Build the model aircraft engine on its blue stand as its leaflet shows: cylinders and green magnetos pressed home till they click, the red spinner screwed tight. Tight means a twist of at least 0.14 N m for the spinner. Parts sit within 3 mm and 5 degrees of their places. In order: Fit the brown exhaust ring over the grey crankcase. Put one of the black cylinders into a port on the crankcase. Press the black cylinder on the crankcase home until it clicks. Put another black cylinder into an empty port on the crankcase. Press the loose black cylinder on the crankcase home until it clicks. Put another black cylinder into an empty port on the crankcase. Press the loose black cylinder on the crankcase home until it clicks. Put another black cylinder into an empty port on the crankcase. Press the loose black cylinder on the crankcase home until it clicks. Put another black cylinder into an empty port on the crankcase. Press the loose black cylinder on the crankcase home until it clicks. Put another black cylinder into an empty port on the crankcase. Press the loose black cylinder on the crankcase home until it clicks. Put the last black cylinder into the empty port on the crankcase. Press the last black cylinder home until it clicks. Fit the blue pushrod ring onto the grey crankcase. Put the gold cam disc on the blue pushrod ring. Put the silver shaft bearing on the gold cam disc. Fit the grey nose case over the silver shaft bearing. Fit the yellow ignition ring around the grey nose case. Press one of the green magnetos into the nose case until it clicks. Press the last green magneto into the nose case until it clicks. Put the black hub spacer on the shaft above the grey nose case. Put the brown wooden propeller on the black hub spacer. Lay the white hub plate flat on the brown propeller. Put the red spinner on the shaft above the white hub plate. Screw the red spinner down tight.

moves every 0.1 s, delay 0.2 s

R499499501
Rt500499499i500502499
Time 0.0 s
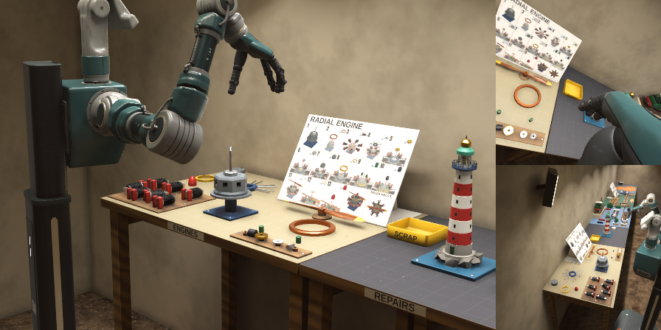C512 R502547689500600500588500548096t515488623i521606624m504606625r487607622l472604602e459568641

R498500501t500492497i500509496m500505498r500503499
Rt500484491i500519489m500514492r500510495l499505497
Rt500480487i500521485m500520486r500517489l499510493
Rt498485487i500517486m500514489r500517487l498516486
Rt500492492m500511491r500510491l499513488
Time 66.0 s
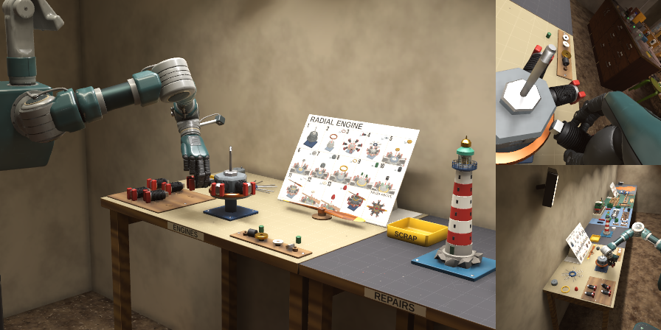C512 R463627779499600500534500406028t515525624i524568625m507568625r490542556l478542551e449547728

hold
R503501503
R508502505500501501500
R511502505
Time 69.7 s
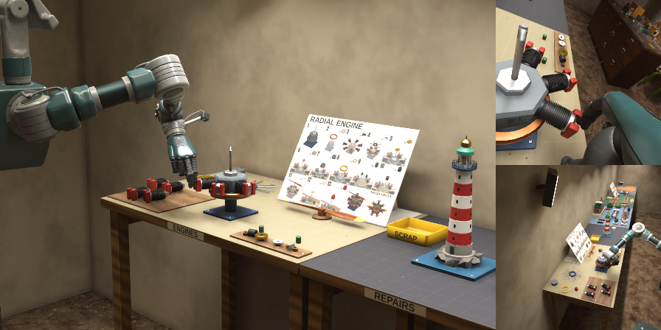C512 R456627782512599504531500405048t515516624i516580625m505578625r490540566l478539559e447546733

Ri513493500
R516502505i514492501
R510502502i514491501
R502501500i515490500
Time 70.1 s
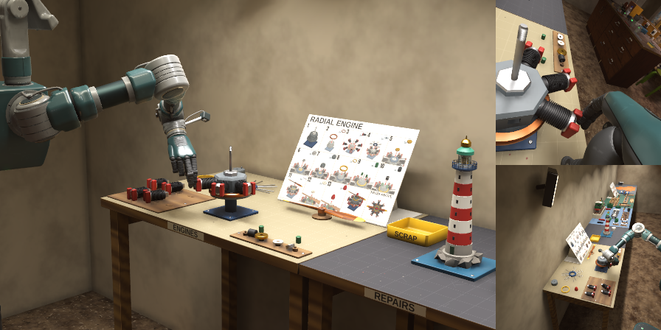C512 R456627783512599503530500405048t515516624i516580625m505578625r490540566l478539559e447546733

R491498496i515490500
R482492496
R480480507500498501500i507492499
R480474519499501503500i503496499
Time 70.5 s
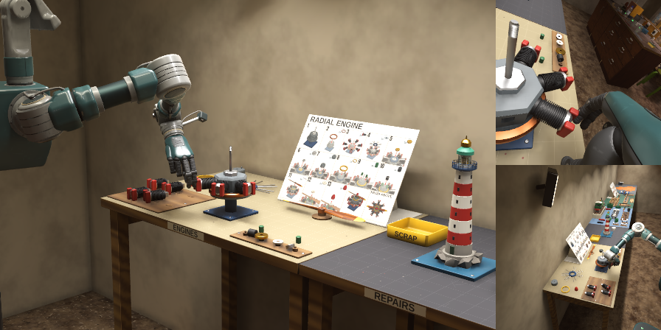C512 R454627781513599504531500405046t515516624i525577626m506577625r490540566l478539559e447545732

R480489528498503505500i496505500
R483508531498505505500i494507500
R488515526499505504500i494506500
R492511518500503503500i495503500
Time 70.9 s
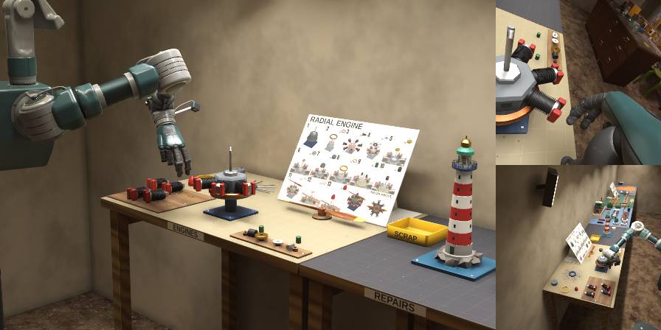C512 R446620788509600503529500404043t515516624i531571625m506577625r490540566l478539559e445542737

R495505508500501502500
hold
hold
hold
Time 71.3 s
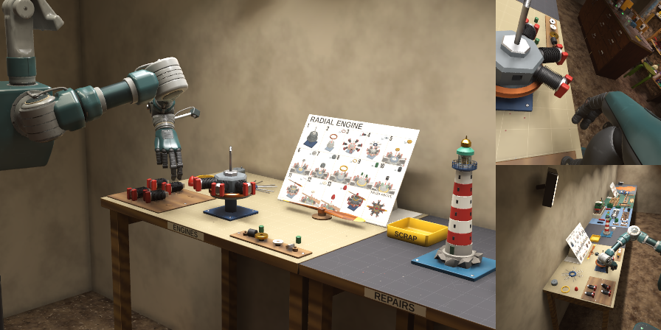C512 R442625796504600501524500403046t515516624i524577625m506577625r490540566l478539559e442548745

B501500501
B503496508
B508490520
B515483536
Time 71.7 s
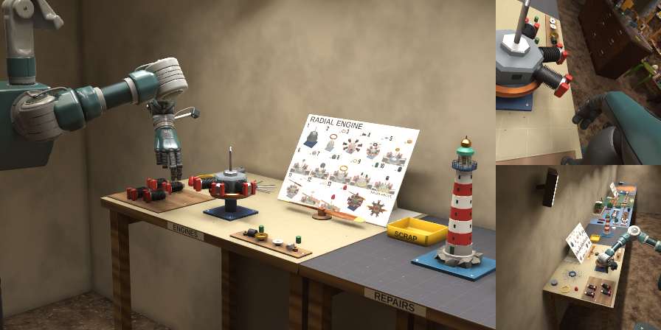C512 R442625796504600501524500403046t515516624i523577625m506577625r490540566l478539559e442548745

B521478549
B525473560
R499500500 B529469568
B531467573
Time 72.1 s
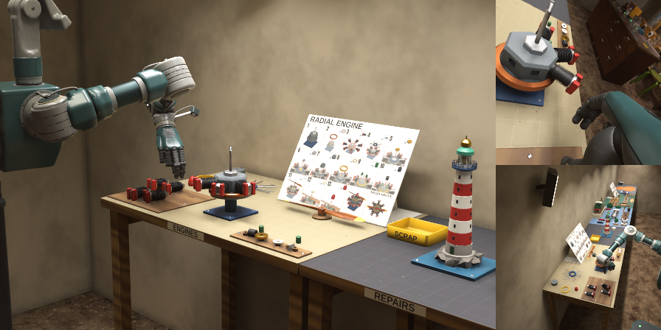C512 R444625803504600502533500406046t515516624i523577625m506577625r490540566l478539559e449548753

B532467574
B531468572
B529470568
B525474560
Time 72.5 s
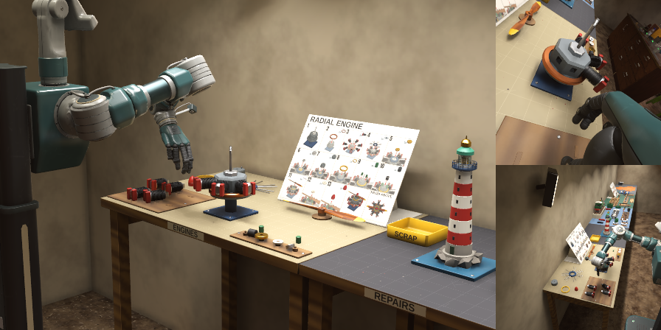C512 R446625820503600502552500415046t515516624i523577625m506577625r490540566l478539559e461548772

B520478550
B515483537
B509490523
hold
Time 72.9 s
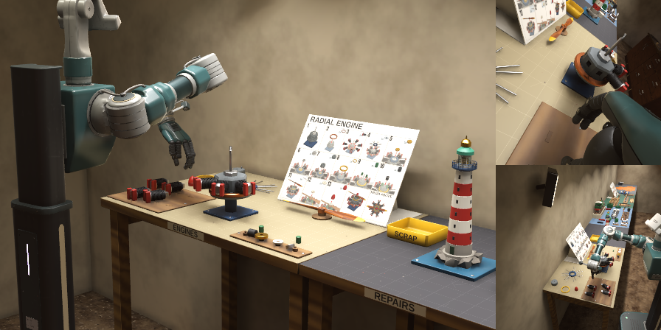C512 R444625834503600503567500426046t515516624i523577625m506577625r490540566l478539559e467548790

hold
hold
hold
hold
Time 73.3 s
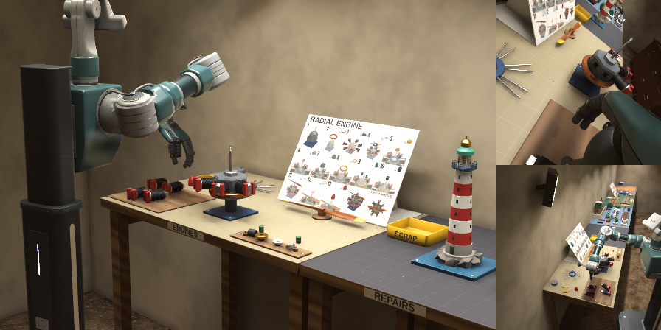C512 R442625837503600503570500429046t515516624i523577625m506577625r490540566l478539559e468548794

hold
hold
hold
R493503504499502501500t500501500
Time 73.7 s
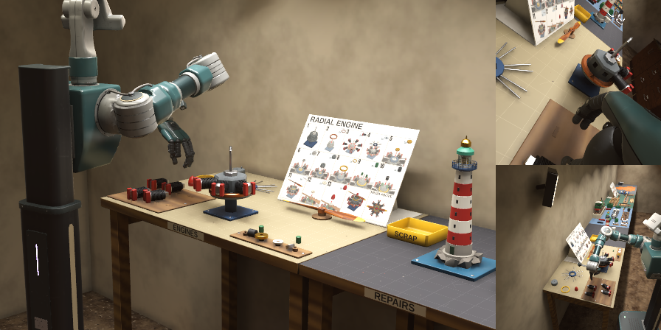C512 R443625837503600503570500429046t515516624i523577625m506577625r490540566l478539559e468548794

R487507509498503501500t500506499i500498500m500498499r500500499
R485509511498503501500t500502500i500499500m500499500r500500501
R486508509499503502500t500506500i500497500m500497500r500500499
R491505505t500498501i500500501m500500501r500500501
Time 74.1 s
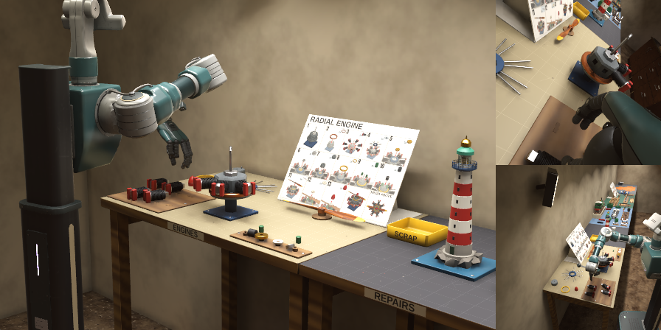C512 R440626839502600502568500427044t515518624i523577625m506577625r490540566l478539559e466550796

R496502501500501500500t500498500
Ri500501500
hold
hold
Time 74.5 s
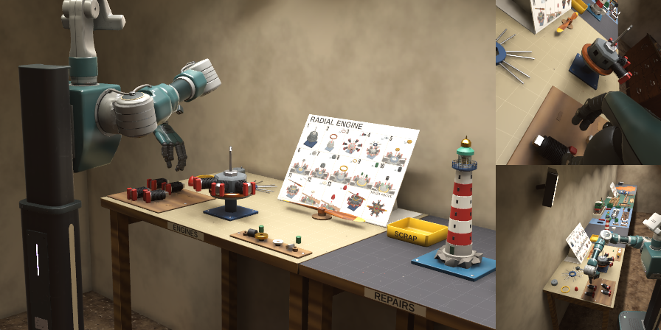C512 R436629842500600500566500425041t515520625i523576626m506575625r490540566l478539559e462553799

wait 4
R498506499
R497513500
R497521500
R497525500
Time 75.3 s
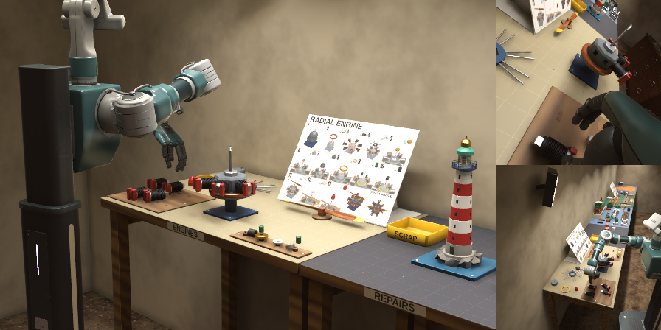C512 R436630842500600500566500425043t515518624i523576625m506576626r490540567l478539559e462554799

R497527500
R498524500e498520503
R499520499e502523501
R499515499
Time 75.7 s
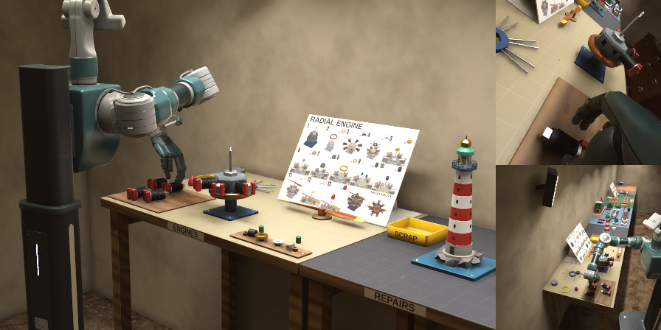C512 R436639842500600500566500425043t515518624i523576625m506576626r490540567l478539559e461560801

R499508499
hold
hold
Rt500503500i500497500m500497500
